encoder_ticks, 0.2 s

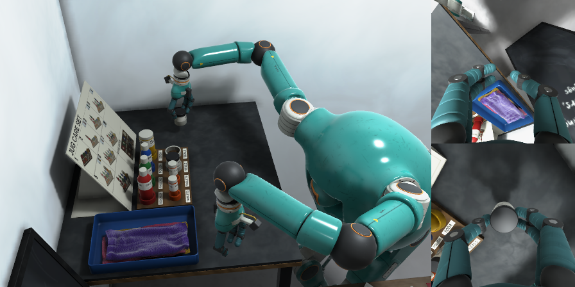R joints 122 133 -90 99 -83 87 -30, 345 -638 93, 7 -13 -99, -92 -39 -1, 39, tips 0 -28 145, 12 28 147, -12 29 147. L joints 139 55 -80 91 -69 96 96, 523 77 164, 1 0 -100, 88 48 0, 24, tips 0 21 145, 12 -20 146, -12 -21 146. Torso joints 306. Base. Camera 900 772 1110, -35 -71 -61, -89 46 -3
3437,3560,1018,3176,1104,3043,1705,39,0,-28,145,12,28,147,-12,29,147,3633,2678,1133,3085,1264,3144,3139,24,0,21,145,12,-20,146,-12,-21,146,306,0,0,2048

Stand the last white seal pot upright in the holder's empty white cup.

3432,3532,1054,3197,1110,3067,1757,25,0,-16,142,12,18,145,-12,19,145,3633,2678,1133,3085,1264,3144,3139,25,0,22,146,12,-20,146,-12,-21,147,306,0,0,2048
